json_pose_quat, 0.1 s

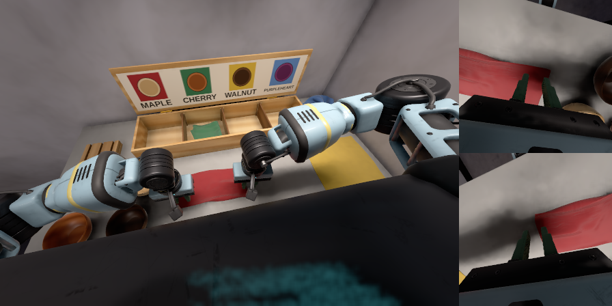R 342 -123 45, -1 0 -100, 12 99 0, 24. L 339 108 44, 0 -1 -100, 1 100 -1, 28. Base. Head -12 55. Camera 147 -14 551, 56 -11 -82, -20 -98 0
{"right": {"position": [0.342, -0.123, 0.045], "rotation": [0.004, -0.058, -0.998, 0.002], "gripper": 0.024}, "left": {"position": [0.339, 0.108, 0.044], "rotation": [0.001, -0.005, -1.000, 0.005], "gripper": 0.028}, "base": [0.000, 0.000, 0.000], "head": [-0.201, 0.967]}

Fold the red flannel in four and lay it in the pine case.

{"right": {"position": [0.349, -0.150, 0.053], "rotation": [0.004, -0.132, -0.991, 0.002]}, "left": {"position": [0.342, 0.091, 0.050], "rotation": [0.001, -0.006, -1.000, 0.003], "gripper": 0.034}}
